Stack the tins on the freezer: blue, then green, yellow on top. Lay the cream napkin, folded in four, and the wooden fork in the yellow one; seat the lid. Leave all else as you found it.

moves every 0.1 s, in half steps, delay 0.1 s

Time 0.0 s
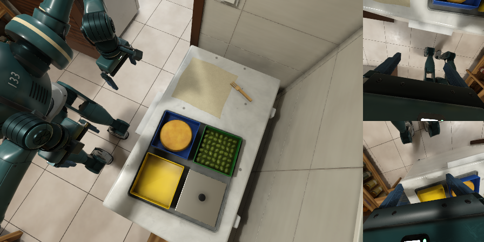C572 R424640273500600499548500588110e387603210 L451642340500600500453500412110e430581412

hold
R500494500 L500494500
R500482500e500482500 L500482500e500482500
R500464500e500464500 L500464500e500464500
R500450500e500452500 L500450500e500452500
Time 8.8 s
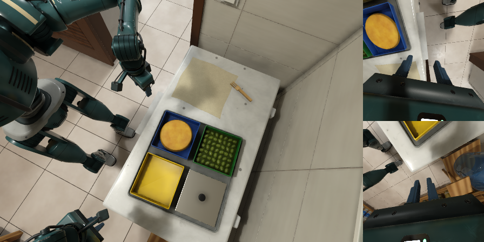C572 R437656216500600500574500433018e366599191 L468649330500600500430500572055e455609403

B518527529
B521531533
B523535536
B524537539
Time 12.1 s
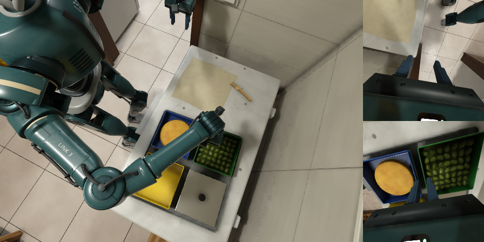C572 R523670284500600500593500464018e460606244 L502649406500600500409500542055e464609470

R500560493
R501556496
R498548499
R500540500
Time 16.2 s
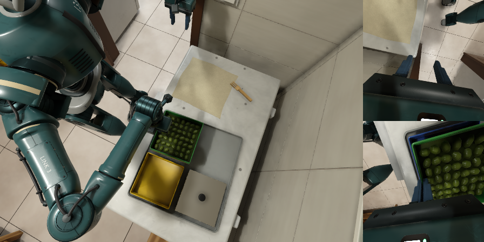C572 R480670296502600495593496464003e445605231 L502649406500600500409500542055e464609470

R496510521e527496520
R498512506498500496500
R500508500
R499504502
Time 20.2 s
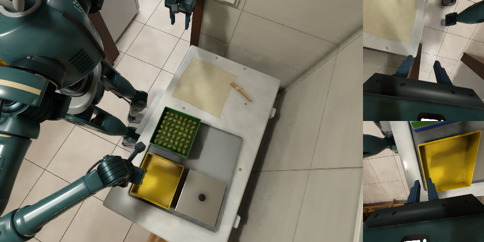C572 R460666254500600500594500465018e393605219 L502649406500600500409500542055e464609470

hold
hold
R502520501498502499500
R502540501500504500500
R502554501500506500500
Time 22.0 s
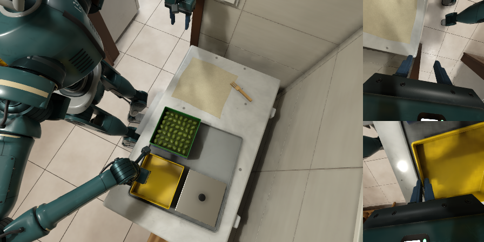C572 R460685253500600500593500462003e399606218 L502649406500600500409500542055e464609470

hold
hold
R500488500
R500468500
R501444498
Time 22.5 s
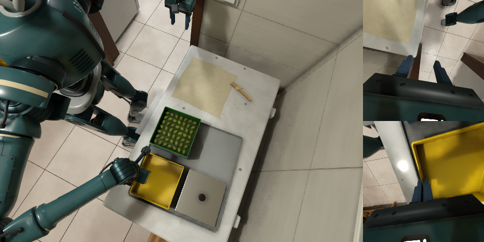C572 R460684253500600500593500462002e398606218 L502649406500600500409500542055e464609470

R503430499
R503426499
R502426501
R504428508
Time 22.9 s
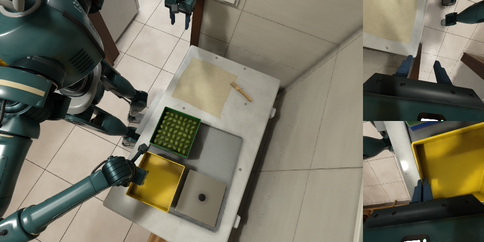C572 R460670253500600500593500462002e395605218 L502649406500600500409500542055e464609470

R513434520
R526452541
R538476563e579490499 Le502500501
R545494577e597486506
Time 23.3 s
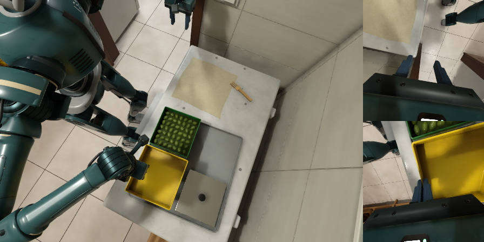C572 R464658259500600500593500462002e399604218 L502649406500600500409500542055e465609470

R548500580
R547502581
R547502581
R545502577
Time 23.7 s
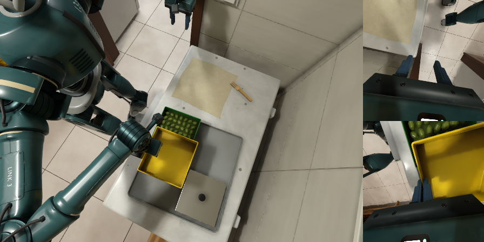C572 R474658276500600499593500462002e420602220 L502649406500600500409500542055e465609470

R542502571
R534500558
R523500541
R513500523
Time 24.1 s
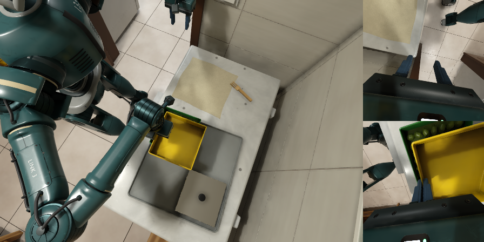C572 R482659291500600500593500462002e440601228 L503649406500600500409500542055e465609470

R507498512
hold
hold
hold
R495502508497500498500
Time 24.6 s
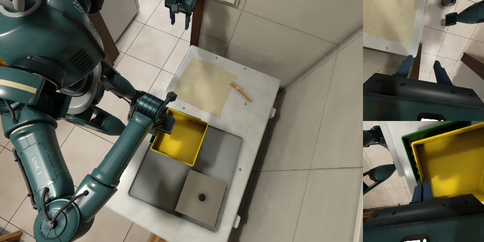C572 R483658292500600500593500462002e442601229 L502649406500600500409500542055e465609470

R490506519492500497500
R486506529491500496500
R486506532491498496500e530492520
R487506527492498495500e530488524
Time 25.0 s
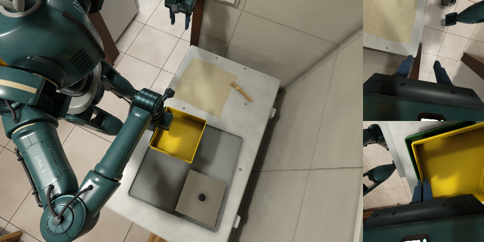C572 R481659295502600496592497462002e446601232 L502649406500600500409500542055e465609470

R489506524493500496500e526492522
R493508514495500497500e517500514
R497512505
R500510500500500500500
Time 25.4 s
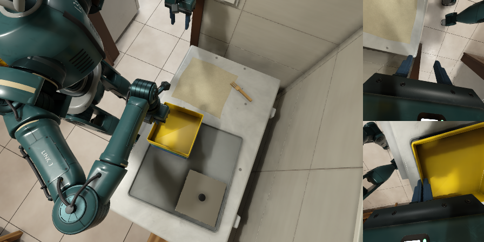C572 R479661300504599490593492463002e451600236 L502649406500600500409500542055e465609470

R500506500
R498502506
R496500509
R495498511
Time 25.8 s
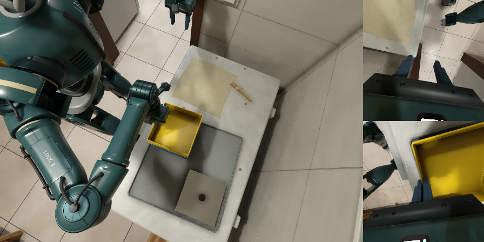C572 R479663301504599491593493463002e451601236 L502649406500600500409500542055e465609470

R495500511
R498502506503500499500
R501504503508500503500
R501506498509500504500
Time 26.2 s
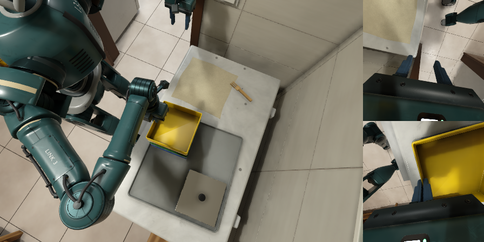C572 R478663302504599491592493462002e452601237 L502649406500600500409500542055e465609470

R501508498509498504500
R501508498508498503500
R501508498506500502500
hold
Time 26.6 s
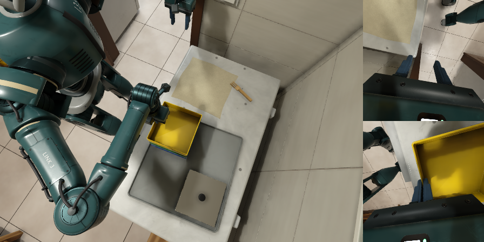C572 R478664302501600499593498462002e449603234 L502649406500600500409500542055e465609470

hold
R500500500
hold
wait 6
R500500500500500500516 L504502498
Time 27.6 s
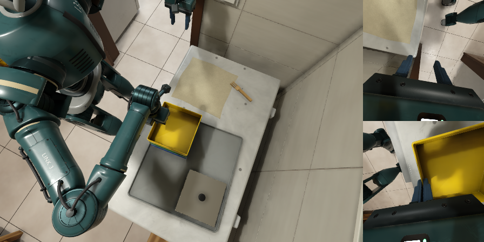C572 R478664302501600500593499462002e448603234 L502649406500600500409500542055e465609470

L520512487
R500496500 L539522473
R504476501499500502500 L561534459500502500500
R512456508499500502537 L577542448
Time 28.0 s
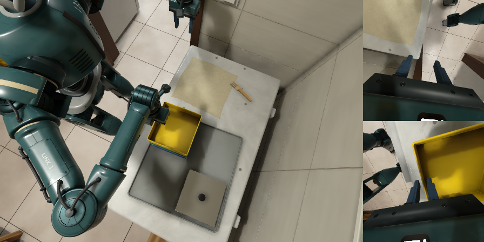C572 R478664302501600500593499462018e448603234 L508652403500600500410500543055e468611467

R538452530 L585548443
R562462551500502500500 L585548443500502500500
R580478567500504500500 L587548445498502499500
R584494572500506500500 L584546445
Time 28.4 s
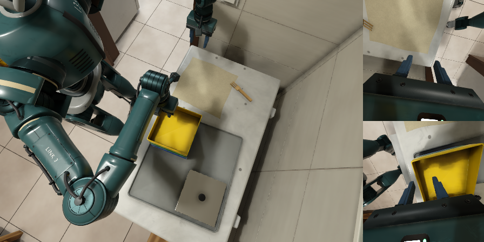C572 R487655309500600499592500461050e455599240 L525662391499600500410499544055e479615453

R586500573500506500500 L575542451
R588502574501504498500 L564536458499502497500
R589500575501504498500 L550526468e519502450
R589504573499504497500 L533518479e514496464
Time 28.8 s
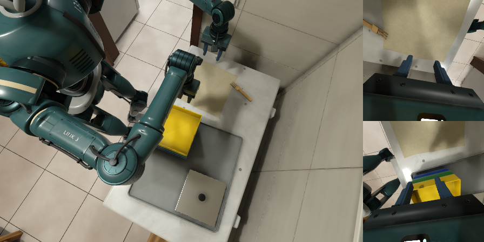C572 R505654325499600499591500458055e469599257 L540670382499600500411499545055e487618437

R582520568499504497500 L519508489
R571542559501504498500
R547562538 L503500499
R521572516
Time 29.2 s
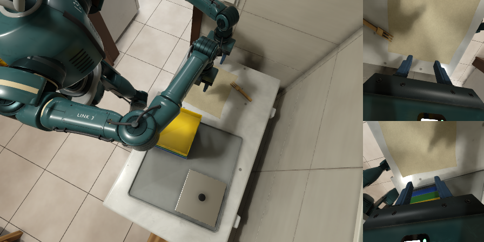C572 R522661339499600500589501455055e478603279 L543672380500600500411500545055e489618432

R506564502
R501546498
R500524500
R500510500
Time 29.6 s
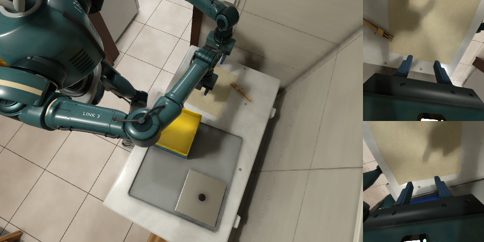C572 R523671339499600500589500455055e478608280 L543672379500600500411500545055e489618432

hold
hold
R503526499 L502524501
R508550498499500497500 L505550503
R510566499 L507568504
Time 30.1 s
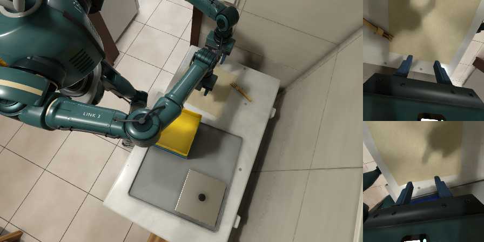C572 R523673339500600500589500455055e478609280 L543673380500600500411501545055e489618432

R510564499 L507564504500500500500
R506560499 L503558502
R503550499 L502550501
R500536500 L500536500
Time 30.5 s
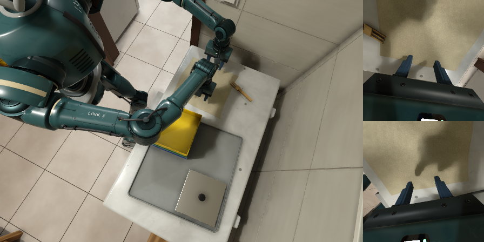C572 R525687339500600499589499455055e478616283 L544687380500600500411500545055e488624430

R500524500 L500524500
R500516500 L500516500
R500514500 L500514500
L500508500
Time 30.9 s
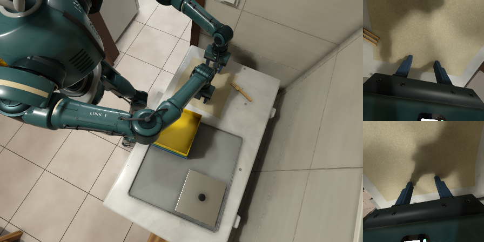C572 R525693339501600499589499455055e477620284 L544693381500600500411500545055e488627429

hold
hold
R500506500 L500504500
L500508500
R500508500
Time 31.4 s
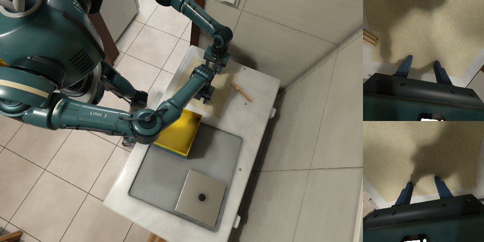C572 R525693339501600500589499455055e477620284 L544694380500600500411500545055e487628429

hold
hold
R500506500 L502504501
L502508501
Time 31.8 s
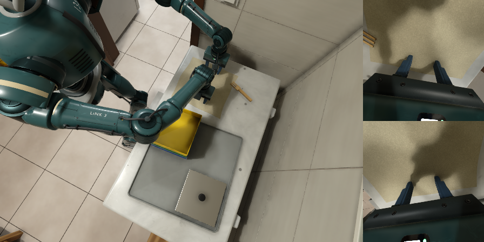C572 R525693339500600500589500455055e477620284 L544695380500600500411500545055e487628429

hold
hold
L500506500
R500508500501500498460 L501508498500500500460
R500508500501500498460 L500508500500500500460
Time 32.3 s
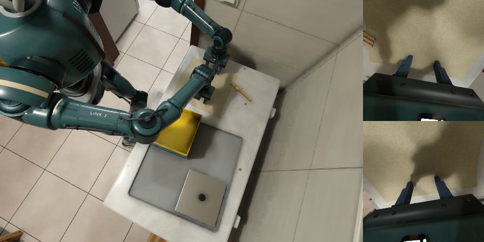C572 R525693339500600500589500455055e477620284 L544695381500600500411500545055e487628429

R500508500500500500460 L500508500500500500460
R503508499498500499490 L502508501500498500490
R503508499498500499490 L503508499500498500490
R501508498500500500490 L503508499500500500490
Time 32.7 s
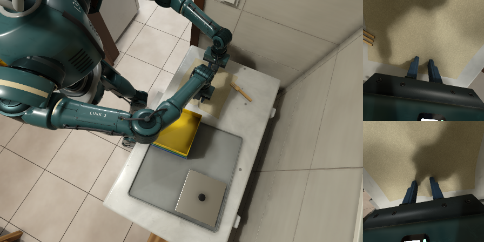C572 R525693339501600500589499455034e477620284 L544695380500600501411500545020e487628428

R501508498500500500490 L502508501498500499492
R502508497498500499490 L502508501497500501494
R502508497498500499490
R502508497500500500493
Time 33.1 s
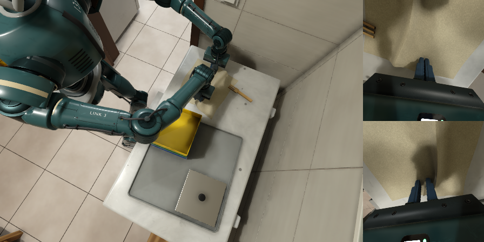C572 R525693339501600500589499455013e477620284 L544695380500600500411500545002e487629428

R502508497500500500493
R499508497500500500495
R499508497500500500495
hold
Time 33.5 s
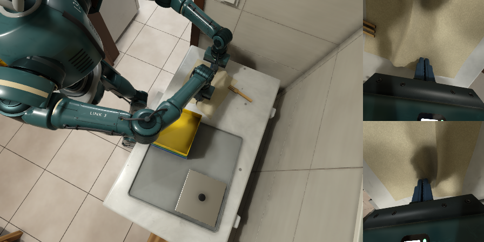C572 R525693339501600500590499455002e477620284 L544695380500600500411500545002e487629428

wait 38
R502502501500500500500 L502502501
hold
hold
L500502500
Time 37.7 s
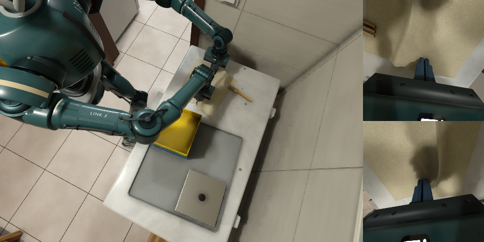C572 R525693339501600500590499455002e477620284 L544695380500600500411500545002e487629428

R501502498500500500540 L500502500500500500540
R501502498500500500540 L500502500500500500540
R500502500500500500540 L500502500500500500540
R500502500500500500540 L500502500500500500540
R500502500500500500534 L500502500500500500536
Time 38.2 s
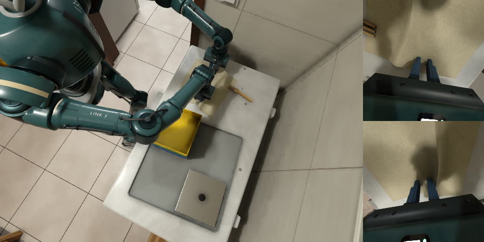C572 R525693339501600500590499455023e477620284 L544695380500600500411500545021e487629428

hold
hold
R500502500
hold
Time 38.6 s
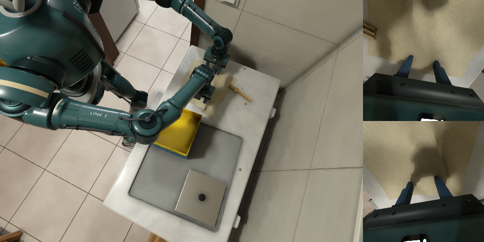C572 R525693339501600500590499456057e477620284 L544695380500600500411500545057e487629428

hold
hold
hold
R502486497 L501506503502500501500
R508472491499502502500 L501510503502500504500
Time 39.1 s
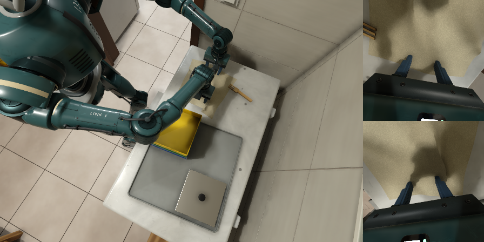C572 R525693339501600500590499456057e477620284 L544695380500600500411500545057e487629428

R529476481 L499510502
R546494473
R548502474
R536504481
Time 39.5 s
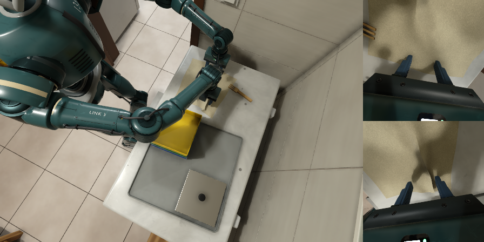C572 R531690335500600500589500455057e478618285 L544695380499600500411499545057e488628427

R522502488
R509502497
R504500501498500499500
hold
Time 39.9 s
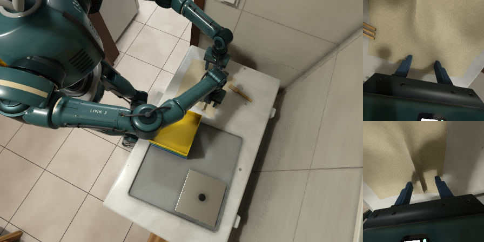C572 R535690333500600500589500455057e478619287 L544695380499600500411499545057e488629427

hold
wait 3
R501512503 L499512502500500500500
R501522503
R499524502
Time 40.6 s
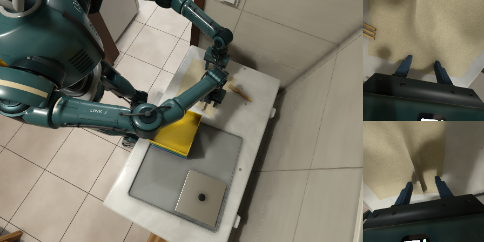C572 R535690333501600500589499455057e478619288 L544695380499600500411499545057e488629428

R499518502500500500540
R501510503500500500540
R502506501500498500537
hold
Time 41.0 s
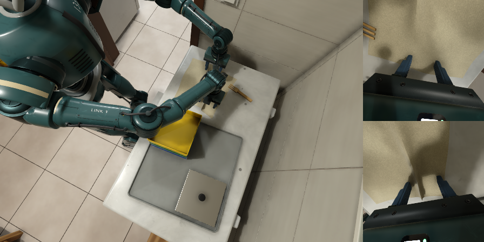C572 R535693333501600500589499455070e478620289 L544695380499600500411499545057e488629428

R500506500500500500500
hold
hold
hold
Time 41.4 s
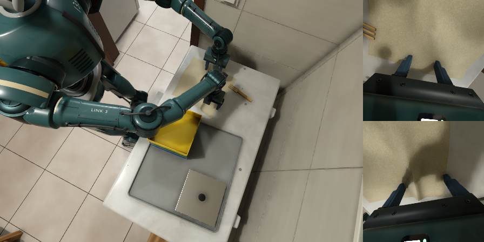C572 R535693333500600500589500455098e478621289 L544695380499600500411499545057e488629427

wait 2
R493506503499500497500
R487506506
R482506505
R482506505
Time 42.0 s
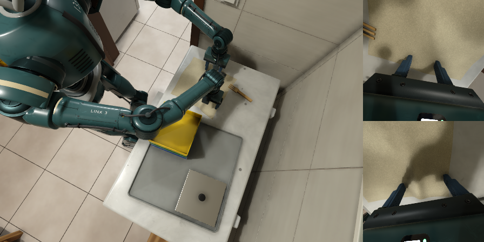C572 R533693334501600500589499455098e477620288 L544695380499600500411499545057e488629427

R482506505
R485502505 L499508502
R488478504 L499488502
R489452505498502499460 L497466501500502500497
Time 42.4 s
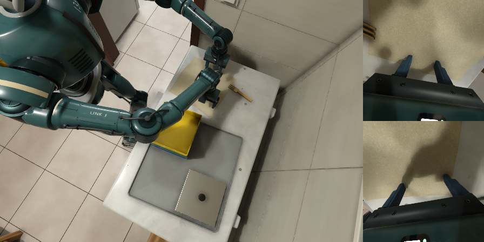C572 R530693335501600500589499455098e477620285 L544695380499600500411499545057e488629428

R470442514500508500460 L496442495498506499500
R449452519502512501460 L489438491501512498500
R447468518501512503500 L490450489501512498500
R461482515501508503460 L492470490500510500500
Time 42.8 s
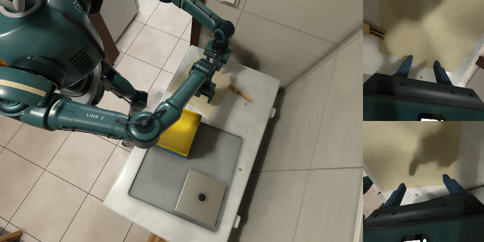C572 R523682338502600500587498450090e477614280 L543685379500600501413500550054e488625430

R479492510501504503500 L496486495500506500500
R492498504 L499494497
hold
hold
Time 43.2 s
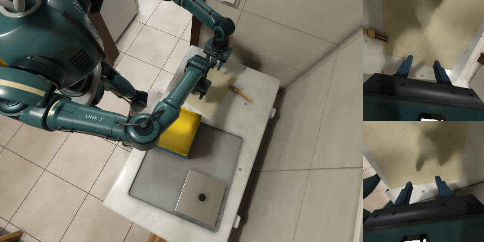C572 R519681340501600500585500448055e477613279 L542681378500600501415500553054e488623431

hold
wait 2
R499520504500504500500 L504522501499504502500
R501540510502506501500 L509544504499506502500
R500550507502506501500 L509556504
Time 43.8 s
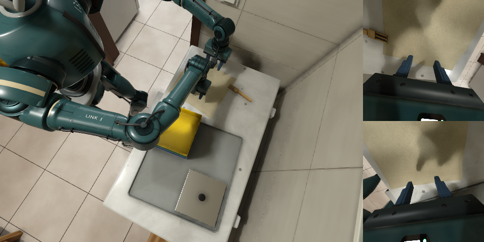C572 R519683340500600500584500446055e477615280 L543684378499600500416499554054e488625429

R501544503 L506550502500502500500
R500534500 L501538498
R500524500 L501526498
R500516500 L501518498
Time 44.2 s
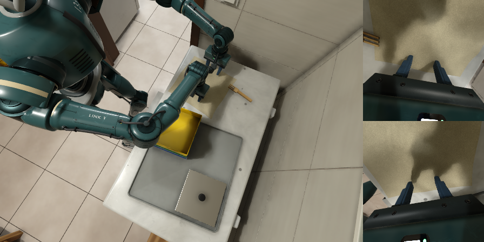C572 R519691341500600501583501444055e477619281 L544693379499600500417499555054e488628427

R500514500 L500514500
hold
hold
hold
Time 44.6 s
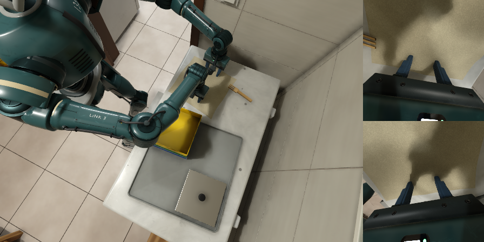C572 R519693341500600501583500444055e477620282 L544695378499600500417499555054e488629427

R500506500 L500506500
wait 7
L500508500
R500508500499500502490 L500510500499500502490
R500508500499500502490 L500510500499500502490
R500508500500500500490 L500510500500500500490
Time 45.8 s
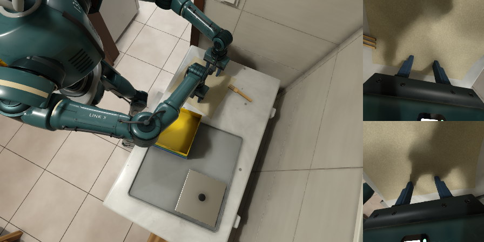C572 R519693341500600500583500444051e477620282 L544695378499600500417499555046e488629426

R500508500500500500490 L499510502500500500490
R500508500500500500490 L501510503499500502490
R500508500500500500490 L501510503499500502490
R501508498502500501490 L502510501500500500490
